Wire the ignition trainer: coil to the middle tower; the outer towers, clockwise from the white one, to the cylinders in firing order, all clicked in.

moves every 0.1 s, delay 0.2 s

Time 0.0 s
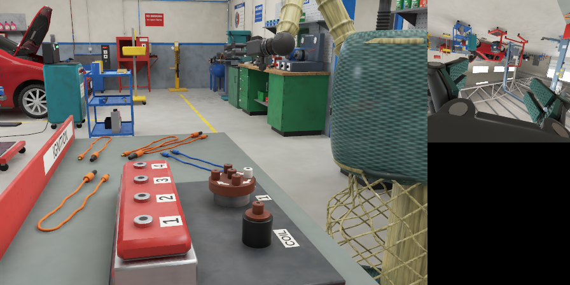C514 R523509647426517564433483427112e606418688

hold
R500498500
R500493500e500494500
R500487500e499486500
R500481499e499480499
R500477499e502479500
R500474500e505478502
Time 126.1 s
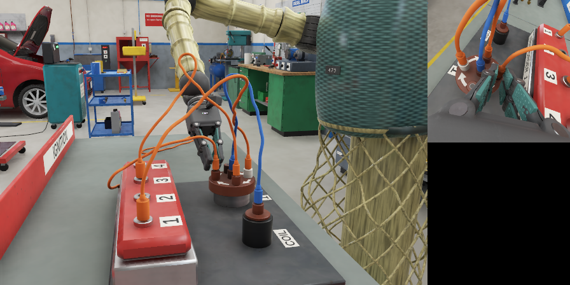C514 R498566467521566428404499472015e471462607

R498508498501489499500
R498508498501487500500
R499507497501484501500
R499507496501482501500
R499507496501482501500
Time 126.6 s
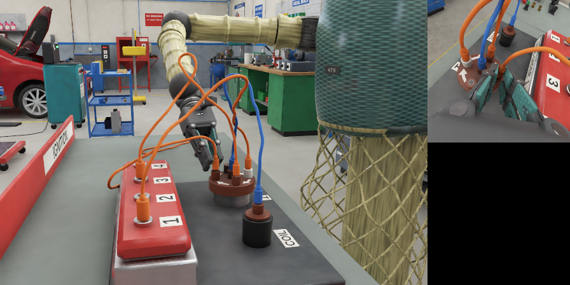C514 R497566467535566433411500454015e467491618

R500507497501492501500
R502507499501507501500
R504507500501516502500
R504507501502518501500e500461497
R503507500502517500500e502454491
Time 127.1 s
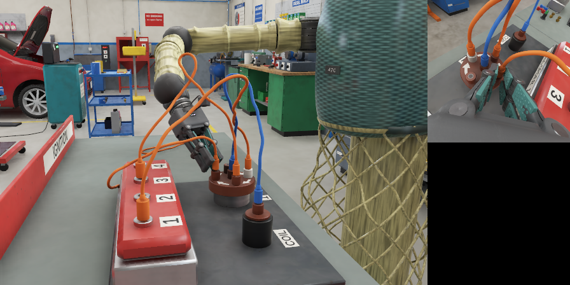C514 R497566467538566435414498448015e467493617

R503507500502516500500e506444480
R503506500502513500500e510440472
R502505500503507499500e508462479
Re503488491
Re500501497
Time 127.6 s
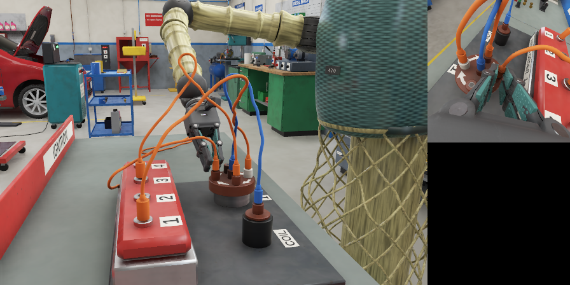C514 R498566467521566427404499471015e470466610

Re500502497
Re500501498
Re501499495
R500506500e501498495
R500509499504500501500e502497490
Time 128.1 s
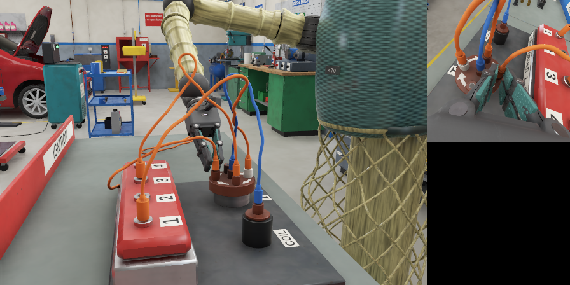C514 R498566467521566428404499471015e470466610

R500511498505501502500e503495486
Re503495487
R500512498504500500500e502499489
Re501501492
hold
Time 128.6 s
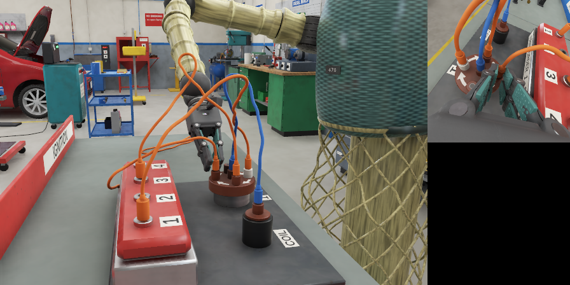C514 R498566467520567429404499472015e470465609

hold
R500514497504500501500
R501516497505500501500
hold
hold
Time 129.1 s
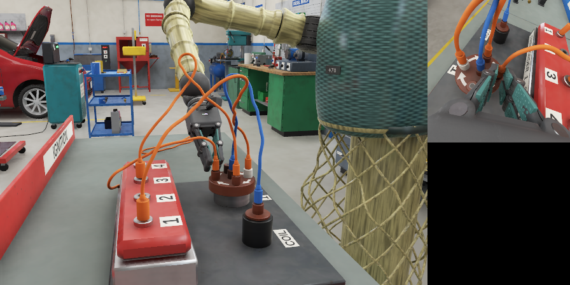C514 R498566467520567429404499471015e470466608

R500507498502500500500
R500500499500500499500
R500498499
R500497499
hold
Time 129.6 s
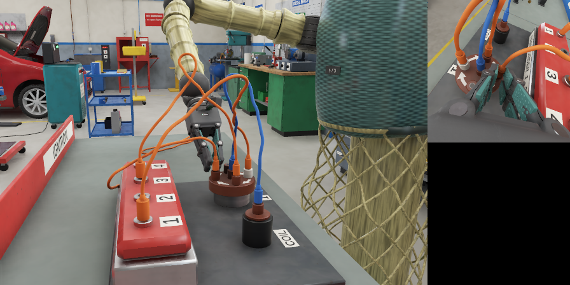C514 R498566467521567429404500471015e470466609

R500497499499500500500
hold
R500498499499500500510
R500499499
hold
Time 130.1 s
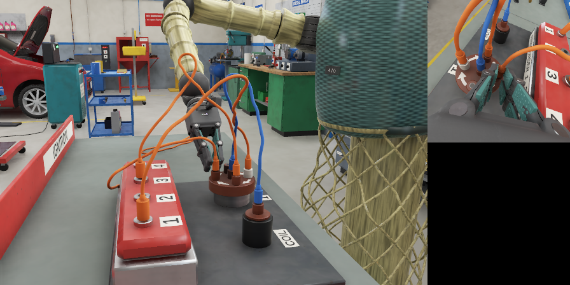C514 R498566467521567429404500471015e470466609

hold
hold
R501501500
hold
hold
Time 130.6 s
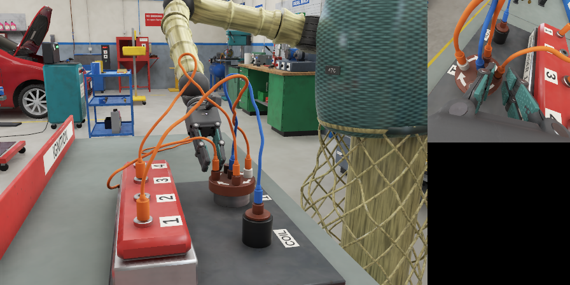C514 R498566467521567429404500471025e470466609

hold
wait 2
R500499500
R500499500500500500475
hold
hold
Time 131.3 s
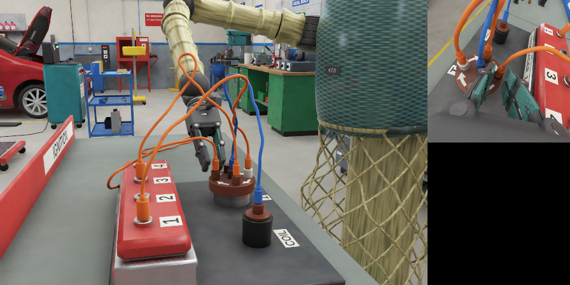C514 R498566467521567429404500471025e470466609

hold
hold
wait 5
R500504499501501500500
R500508499503501501500
R500512498504500501500
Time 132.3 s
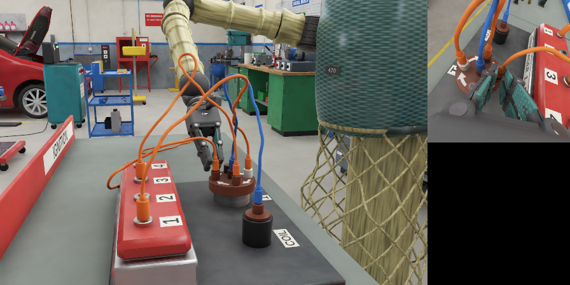C514 R498566467521567429404499471015e470465609

R500515498505500501500
R500515498
hold
hold
R500507499502500500500
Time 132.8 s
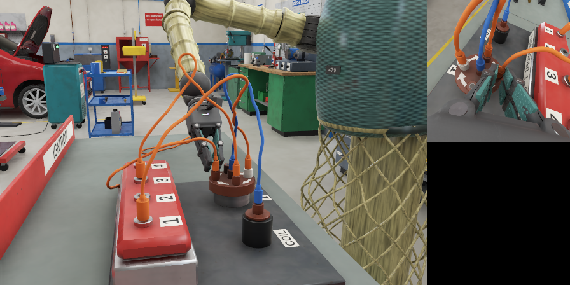C514 R498566467520568429404499472015e470464607

R499501500500500499500
R499499500500500499500
hold
hold
R500500500500500500510
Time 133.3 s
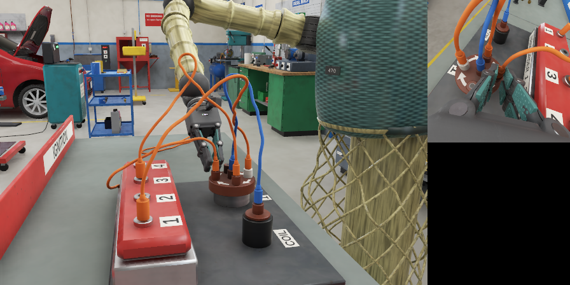C514 R498566467521567429404500471015e470466609

R500501500
hold
hold
hold
hold
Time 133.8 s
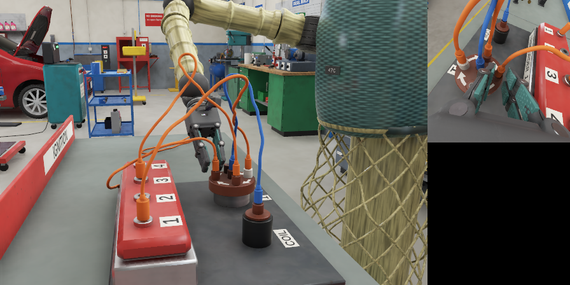C514 R498567467521567429404500472025e470466609

hold
R497494506e498502512
R494488512e497503522
R489485519e496507532
R485486522501500500500
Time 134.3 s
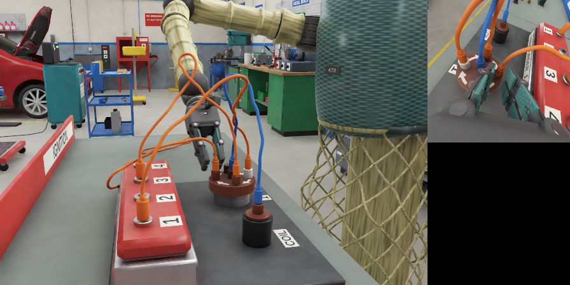C514 R497564470521567429404500472025e469466614

R481489525506502502500
R479490526512503504504
R481491522516504505500e509463500
R484493519518505505507e510464491
R484495517519505505500
